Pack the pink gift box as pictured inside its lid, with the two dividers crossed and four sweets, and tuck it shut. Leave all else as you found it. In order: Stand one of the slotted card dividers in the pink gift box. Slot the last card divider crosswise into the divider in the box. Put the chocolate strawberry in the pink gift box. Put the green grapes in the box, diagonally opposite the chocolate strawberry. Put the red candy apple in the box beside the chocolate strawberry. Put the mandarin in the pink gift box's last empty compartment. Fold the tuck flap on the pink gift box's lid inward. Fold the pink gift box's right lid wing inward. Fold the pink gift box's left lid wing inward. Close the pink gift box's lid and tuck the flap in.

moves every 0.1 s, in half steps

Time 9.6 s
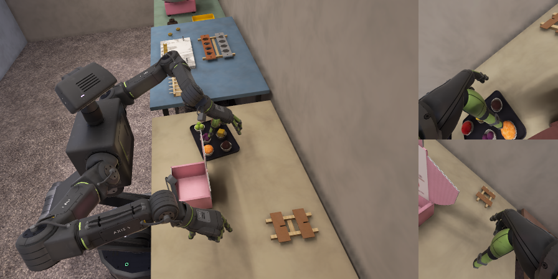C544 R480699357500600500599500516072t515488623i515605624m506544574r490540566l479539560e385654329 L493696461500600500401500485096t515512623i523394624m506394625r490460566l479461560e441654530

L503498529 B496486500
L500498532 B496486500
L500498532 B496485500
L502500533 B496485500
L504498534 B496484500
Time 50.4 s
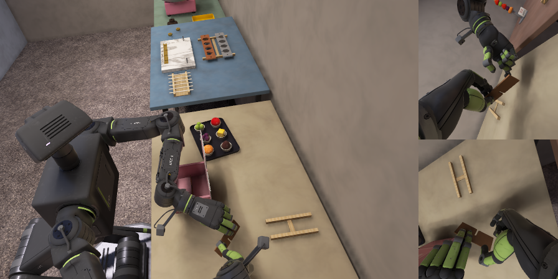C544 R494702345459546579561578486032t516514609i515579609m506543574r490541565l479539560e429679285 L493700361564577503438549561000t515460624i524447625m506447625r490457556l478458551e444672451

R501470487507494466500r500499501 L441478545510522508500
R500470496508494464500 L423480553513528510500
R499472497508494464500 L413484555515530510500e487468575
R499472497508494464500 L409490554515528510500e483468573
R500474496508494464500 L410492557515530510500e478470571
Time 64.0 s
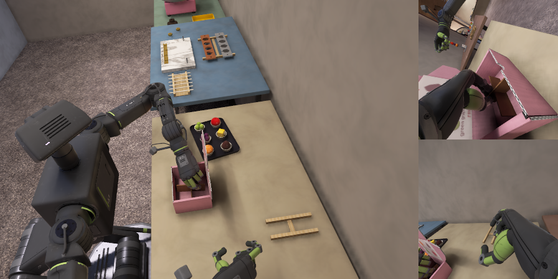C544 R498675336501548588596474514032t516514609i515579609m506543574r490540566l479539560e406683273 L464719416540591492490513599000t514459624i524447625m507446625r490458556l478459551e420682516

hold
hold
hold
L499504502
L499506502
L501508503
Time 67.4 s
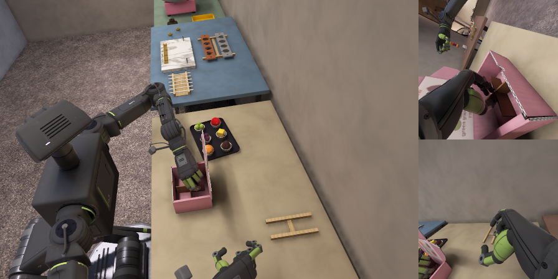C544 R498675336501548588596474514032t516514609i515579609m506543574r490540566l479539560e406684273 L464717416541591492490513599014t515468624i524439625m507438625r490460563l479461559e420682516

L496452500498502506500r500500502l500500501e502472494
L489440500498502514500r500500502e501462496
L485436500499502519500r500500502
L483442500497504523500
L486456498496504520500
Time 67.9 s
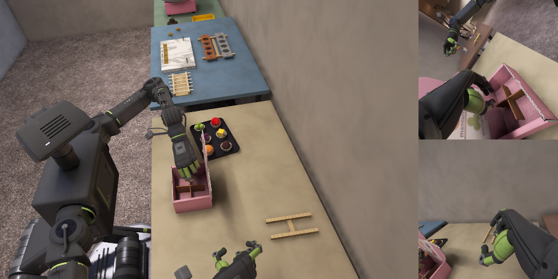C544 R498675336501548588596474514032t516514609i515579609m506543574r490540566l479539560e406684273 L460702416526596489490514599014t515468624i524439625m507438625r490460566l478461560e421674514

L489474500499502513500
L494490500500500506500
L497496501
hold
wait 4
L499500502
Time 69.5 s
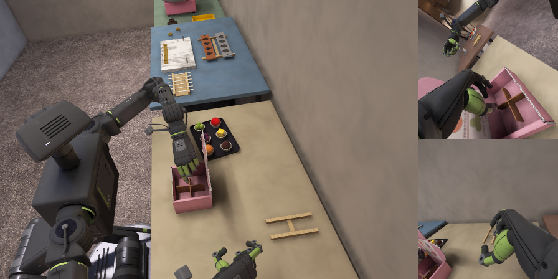C544 R498675336501548588596474514032t516514609i515579609m506543574r490540566l479539560e406684273 L459701416522597489490514599034t515485627i522418628m505453609r490460566l478461560e421673513

Lt500534497i495470496m500508463
Li494483496m501500475
Lm501500488
hold
Lm500500498
Ri500501502 Lm500500499
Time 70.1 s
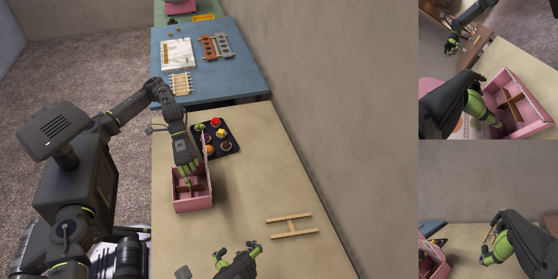C544 R498675336501548588596474514032t516514609i515579609m506543574r490540566l479539560e406684273 L459701416522597489490514599072t515512623i515394624m506456575r490460566l478461560e421673513

Rt501496507i499506509
Rt503487513i499516514
Rt500479514i500520512
Rt499479507i501515505
Ri501507500
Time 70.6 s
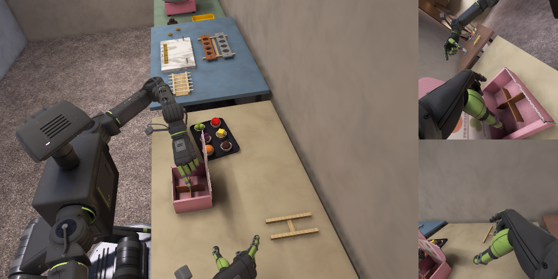C544 R498675336501548588596474514066t516491624i515602624m506543574r490540566l479539560e406684273 L459701416522597489490514599072t515512623i515394624m506457575r490460566l478461560e421673513

Rt499494499i501504499
hold
Rt499499500i500502500
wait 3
L500498500
L504498500 B498501500
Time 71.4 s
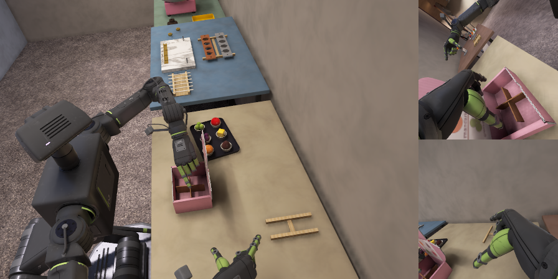C544 R498675336501548588596474514072t515488623i515606624m506543574r490540566l479539560e406684273 L460700415522597489490514599072t515512623i515394624m506457575r490460566l478461560e421673513

L509500499 B495501501
L512498498 B492502502
L517498496500502500500 B490503502
L521498496 B488504502
L526498495 B487504503
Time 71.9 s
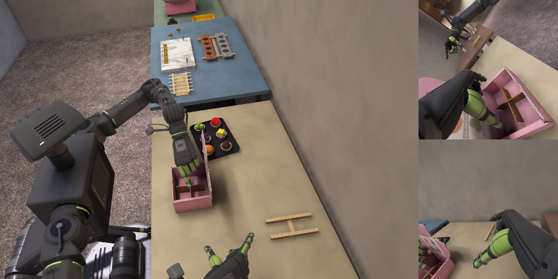C544 R493675337500548588595474514072t515488623i515606624m506543574r490540566l479539560e402684274 L459701415522597489490514599072t515512623i515394624m506457575r490460566l478461560e419674512

L528498494 B486503503
L528498494501502498500 B486503503
L526498493 B486504503
L526498495 B487504503
L522498498 B488503502
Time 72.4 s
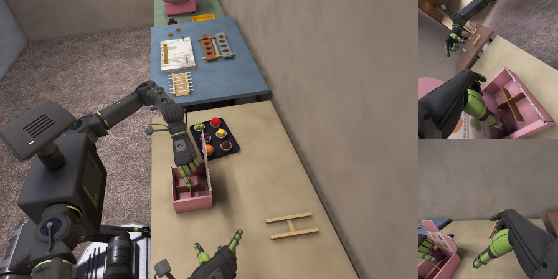C544 R486675340499548588595474516072t515488623i515606624m506543574r490540566l479539560e396684276 L460701416522597489490513599072t515512623i515394624m506457575r490460566l478461560e414675509

L519498497e509496489 B490503502
L515498495e506492491 B493502502
L509498499 B495501501
L506500502500502500500
L502498501
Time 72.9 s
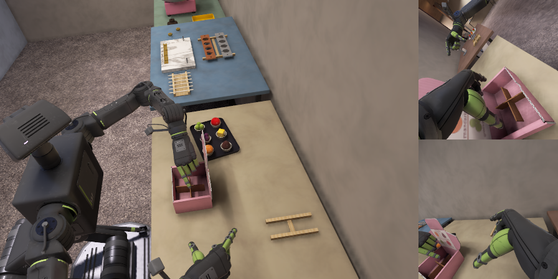C544 R483675340499548588595474516072t515488623i515606624m506543574r490540566l479539560e393684276 L459701415522597489490513599072t515512623i515394624m506457575r490460566l478461560e411674507

L499498502
hold
hold
Rt500504501i500498501 L493498519497494501500t500496501i500502501
Rt500514502i500488502 L486500540497486503500t500484502i500511502
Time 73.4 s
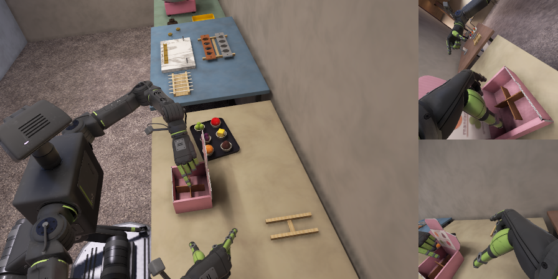C544 R484675340499548588595474516069t515490623i515605624m506543574r490540566l479539560e393684276 L459701418522597489487514598068t515510624i515396624m506457575r490460566l478461560e410675508

Rt500514501i500489501 L481500563493476506500t500484501i500511501
Rt500511500i500489500 L477500579493468508500t500488500i500514500
Ri500494499 L478502586493466508500t500491500i500511500e429500564
Ri500491499 L481504585493466508500i500506500
Rt500503498i500488500 L486506583492466510500t500495500i500505500
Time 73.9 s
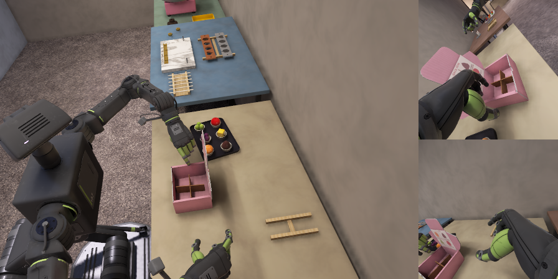C544 R484675340499548588595474516046t515504624i515586625m506543574r490540566l479539560e393683276 L454702439518598488458519589040t515491625i515414625m506457575r490460566l478461560e394676524

Rt500511500i500489500 L490508582492466510500t500495499i500505500m500500499l500500499
Rt500513500 L498508579493466508500t500499500i500503500m500500499l501500500
Rt500512500i500495500 L504510575493466508500t500494500i500508500r500500499l501500499
Rt500499500i500497500 L514512568493466508500t500502500i500499500m500500501r499500500l501500500
Rt500502500i500493499m500500498r500501498l500501498 L522512563493466508500t500502500i500498500r500500501
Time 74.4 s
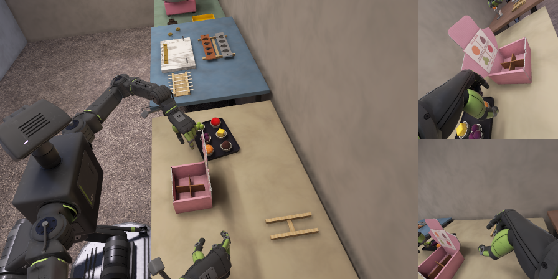C544 R484675340499548588595474516029t515515624i515575626m506543574r490540566l479539560e393683276 L455705459515598486430521569034t515487625i515420625m506457574r490460566l479461559e379679533

Rt500499500i500499500m500501500r500501500l500501500 L531512556494466509500r500500501
Rt500505499i500496499m500500499r500500499l500500499 L541514549494466510500
Rt500504500i500501500m500500501r500500501l501500501 L549514539492466510500e513496494
Ri500497500l501500500 L556514533493466508500e521494491
Rt500499500i500502500r500500501 L563512525495466507500e537494483
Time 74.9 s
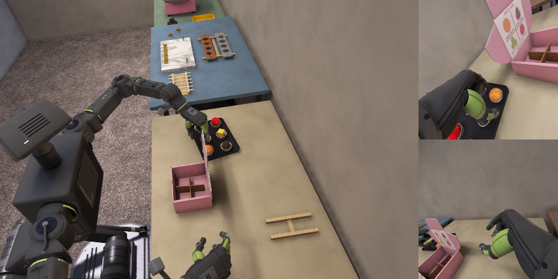C544 R484675340499548588595474516023t515520624i515572625m506543574r490541566l479539559e393684276 L469709470511598483411517542037t515489625i515417625m506457575r490460566l479461559e380679532

Rt499500500 L568512519494466509500e546492477
L575512513494466509500
Rt500501500 L577510507494466509500
L572512503494468509500
L565508500495472507500
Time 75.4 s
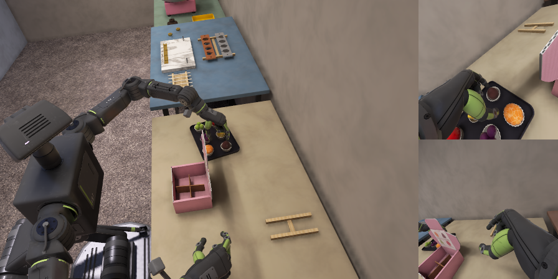C544 R484675340499548588595474516024t515520624i515574625m506544574r490540566l479539559e393684276 L489713472507598480401510511037t515489625i515417625m506457575r490460566l479461559e394678524

L543504500497482503500
L520500499498492499500
hold
L499498502
hold
hold
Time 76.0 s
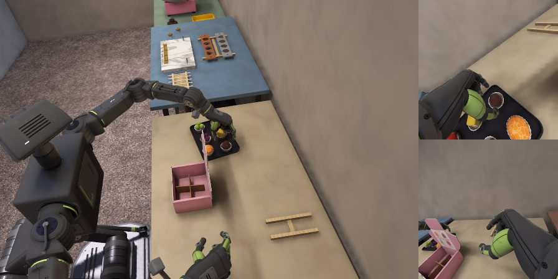C544 R484675340499548588595474516024t515520624i515574625m506544574r490540566l479539559e393684276 L493713472508598479401509505037t515489625i515417625m506456575r490460566l479461559e399678521

L500510500
L500522500502500501500
L500534500
L500538500
L500534500
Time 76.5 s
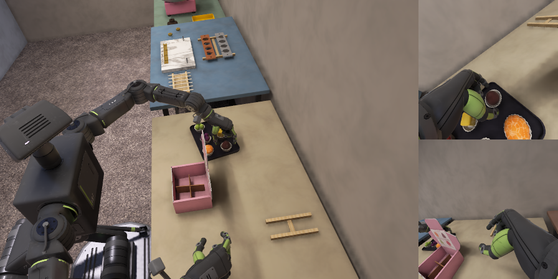C544 R484675340499548588595474516024t515520624i515574625m506544574r490540566l479539559e393684276 L494720472507598480401509506037t515489625i515417625m506456575r490460566l479461559e399681520

L497524501
L497510501
hold
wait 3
L499496502t500495500i500505500
L499496502497498501500
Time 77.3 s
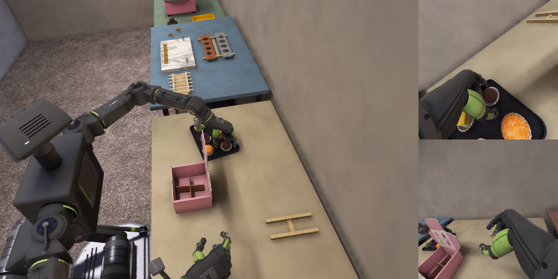C544 R484675340499548588595474516024t515520624i515574625m506544574r490540566l479539559e393684276 L494724472507598480401509506036t515488625i515418625m506456575r490460566l479461559e399683520

Lt500495500i500505500
Lt500496500i500505500
Lt500496500i500505500
Lt500500499i500501500
Lt500495499i500504499m500500498r500500498l500500499
Li500505499m500500497r500500497l500500497
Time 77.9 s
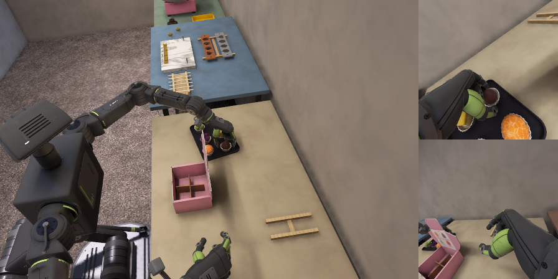C544 R484675340499548588595474516024t515520624i515574625m506544574r490540566l479539559e393684276 L494724472507598479400508505029t515484624i515424625m506456574r490460566l479461559e399683520

Lt500494499i500506499m500500497r500500497
Lt501494500m500500497r500500497l500500497
Lm500500497r500500497
Lm500500497l500499498
Lm500500497r500499498
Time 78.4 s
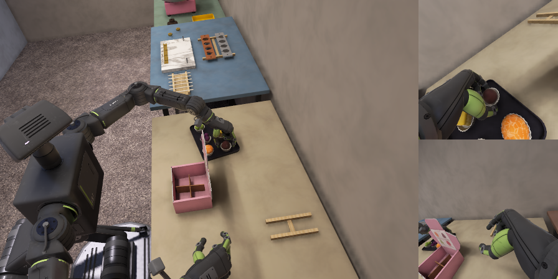C544 R484675340499548588595474516024t515520624i515574625m506544574r490540566l479539559e393684276 L494724472507598479400508505027t515482624i515425625m506456569r490460561l479460555e399683520

L497496501
hold
Lt500495499m500500499r500499499l500500499
hold
hold
L497486501e497488501
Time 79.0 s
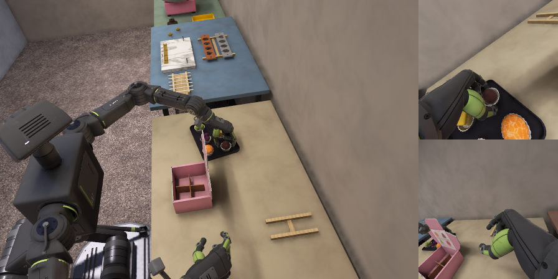C544 R484675340499548588595474516024t515520624i515574625m506544574r490540566l479539559e393684276 L494723472507598479400508505027t515482624i515425625m506456567r490458559l478460554e399682520

L496470500
L481448499498494499500
L460438497496488500500
L435436491493478501500
L414448483490470503500
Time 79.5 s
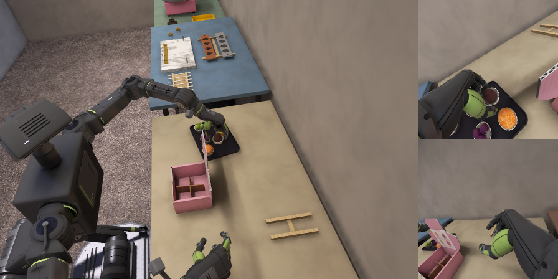C544 R484675340499548588595474516024t515520624i515574625m506544574r490540566l479539559e393683276 L484709470509597477401508492027t515482624i515425625m506456567r490458559l478460554e394676524

L405460473492468499500e455474525
L402468460494468498500e468474515
L406476445499466497500t499496500i501506500e494472498
L415480433504466495500e524464477
L430484418506466496500e555454453
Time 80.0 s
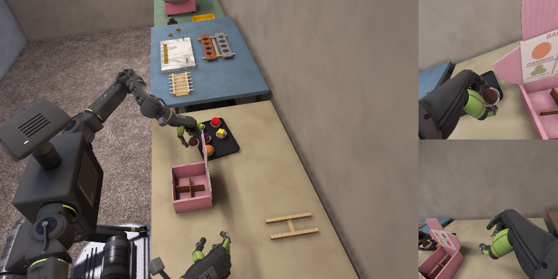C544 R484675340499548588595474516024t515520624i515574625m506544574r490540566l479539559e393684276 L460702456521596480409511461027t514483624i515426625m506456567r490458559l478460554e390669526

L445486407506466496500
L470490397507468499500
L492490391506468502500t501494499i501504499e594438368
L512494390502470505500e569424355
L525496396500474504500e541420355
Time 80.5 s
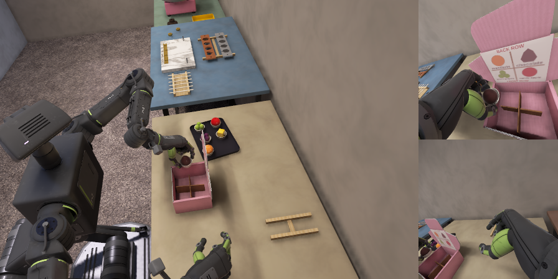C544 R484675340499548588595474516024t515520624i515574625m506544574r490540566l479539559e393684276 L456700428524597491424513437027t514482624i516425625m506456567r490458559l478460554e412653496

L533500401500476504500e530446361
L539504410498478506500e529482374
L536514426498482506500
L530518447499486504500
L516516472
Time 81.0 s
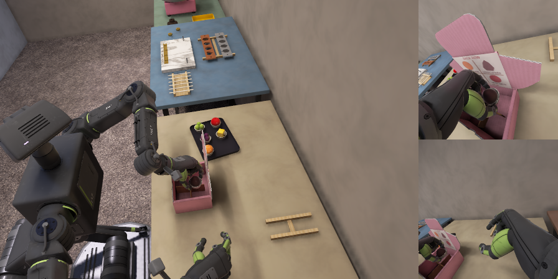C544 R484675340499548588595474516024t515520624i515574625m506544574r490540566l479539559e393684276 L466704408521598495436510424027t515482624i516425625m506456567r490458559l478460554e419648466

L506508491498498499500e510518487
L500502500e507514499
hold
hold
hold
L498508499
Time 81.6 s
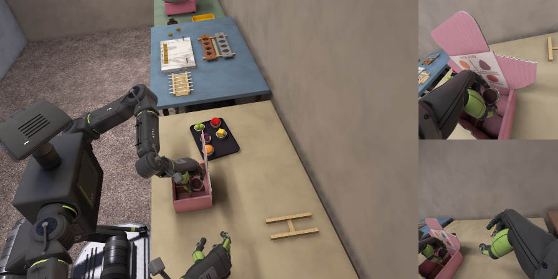C544 R484675340499548588595474516024t515520624i515574625m506544574r490540566l479539559e393684276 L466705407521598494436509424027t515482624i516425625m506456567r490458559l478460554e420651464

L498520499e512526496
L498536499500498500500e518544499
L500548500e517544496
L500552500498500499500e516546498
L497548501498502499500e516550502
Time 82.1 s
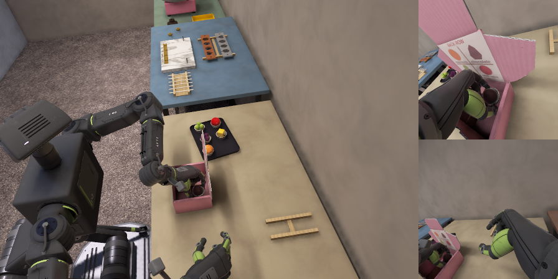C544 R484675340499548588595474516024t515520624i515574625m506544574r490540566l479539559e393684276 L466715406521598494436509423027t515482624i516425625m506456567r490458559l478460554e424660464

L497542501500502500500
L497534501500504500500
L497524501t502495500i500505500
L497512501e504522500
L497504501
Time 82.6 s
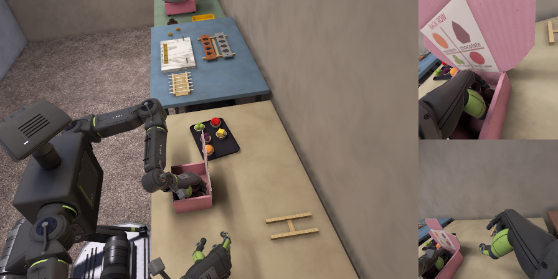C544 R484675340499548588595474516024t515520624i515574625m506544574r490540566l479539559e393683276 L466724406521598493435509425027t516482624i515425626m506456567r490458559l478460554e426668465

hold
hold
Lt500497500i500503500
Lt499500500i500501500
Lt500502500i500498500
Lt500503500i500497500
Lt500503500i500497500
Lt500502500
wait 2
L499496502
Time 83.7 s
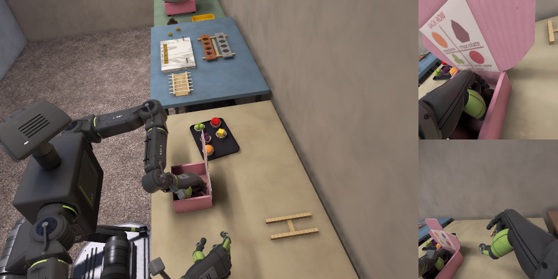C544 R484675340499548588595474516024t515520624i515574625m506544574r490540566l479539559e393684276 L466724406521598493435509425032t516486625i515421626m506456567r490459559l478460554e426669465

L499488502
L497470501500498500500
L497450503500496500500
L497432503m500500502r500500501l500500501
L496420505t500499500m500500504r500500502l500500503e483442500
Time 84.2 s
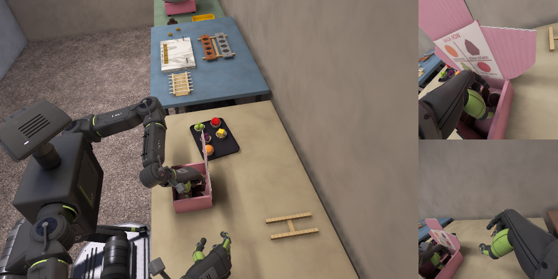C544 R484675340499548588595474516024t515520624i515574625m506544574r490540566l479539559e393684276 L466714407521598494436509424032t516486625i515421626m506456567r490458559l478460554e425664465

L487422521500506500500m500500506e469416518
L474434548500514500500r500500502l500500503e461420553
L463454576502524501500m500500503r500500502e461452590
L458476593503530503500t499500500m500500502l500500502e460484615
L460492600503534503500r500500502e453504628
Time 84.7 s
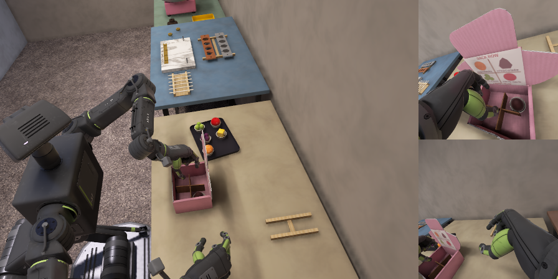C544 R484675340499548588595474516024t515520624i515574625m506544574r490540566l479539559e393684276 L459700421519598492424509435032t516485625i515421626m506457574r490459563l478460558e415649484

L465500602503536503500l501500501e441516629
L471506605502536505500r500500502
L478510608504536506500l501501501
L488512610504536506500r500501501
L499514610505536509500
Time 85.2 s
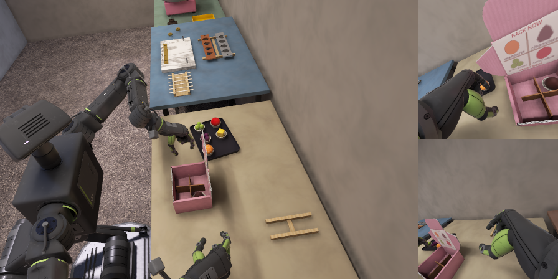C544 R484675340499548588595474516024t515520624i515574625m506544574r490540566l479539559e393684276 L453702450512599489407507465032t515486625i515421626m506457574r490459565l479461559e395659518

L508516609505536509500r500501501
L515518607505536509500
L519520607506536507500
L522520606506536507500
L525522605507538509500
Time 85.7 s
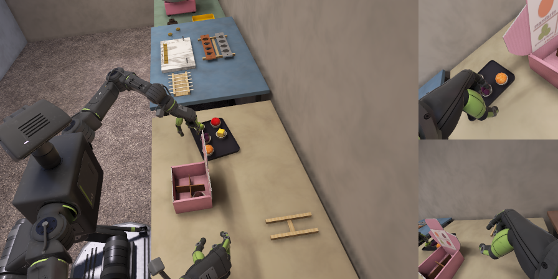C544 R484675340499548588595474516024t515520624i515574625m506544574r490540566l479539559e393684276 L457707478501600492400500498032t515486625i515421626m506457574r491460566l479461560e375672533

L525522603507538509500
L526522597506534507500
L523522587505532504500
L516516567505524504500
L507508537503514503500e505498498
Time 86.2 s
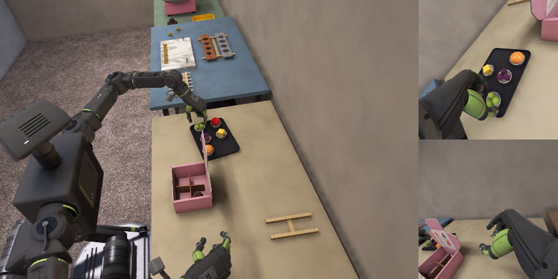C544 R484675341499548588595474516024t515520624i515574625m506544574r490540566l479539559e393684276 L463713503492600497404493527032t515486625i515421626m506457574r491460566l479461560e373677535

L501502513502506501500
hold
hold
hold
hold
L501508498t500504500i500496500
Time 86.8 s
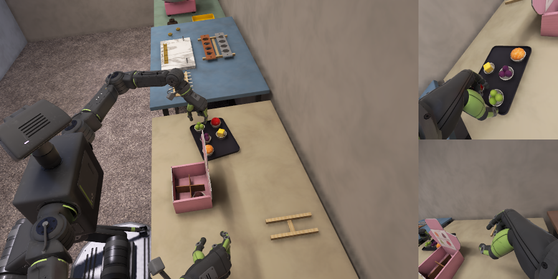C544 R484675340499548588595474516024t515520624i515574625m506544574r490540566l479539559e393684276 L464714505492600498405493530032t515486625i515421626m506457574r491460566l479461560e373676534

L501520496
L501532496
L501538498
L501532498
L498522499
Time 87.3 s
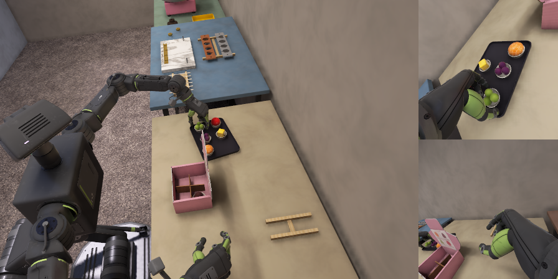C544 R484675340499548588595474516024t515520624i515574625m506544574r490540566l479539559e393684276 L464722504492600498405493530037t515489625i515417626m506457574r491460566l479461560e373679535

L497510501
hold
hold
Lt500495500i500505500
Li500509500
Lt500495500i500504500
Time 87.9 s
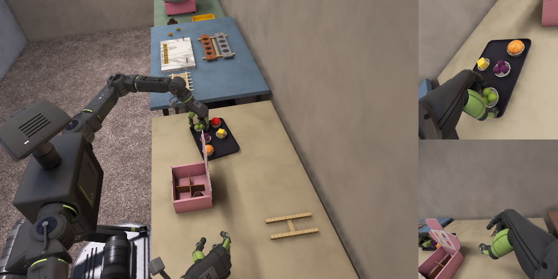C544 R484675340499548588595474516024t515520624i515574625m506544574r490540566l479539559e393684276 L464723504492600498405493530032t515486625i515422626m506457574r491460566l479461560e373679535

Lt500496500i500505500
Lt500500499i500503500
Lt500496499i500507499m500500499r500500499l500500499
Lt501495499i501507498m500500497r500500497l500500497
Lt501493500i501507499
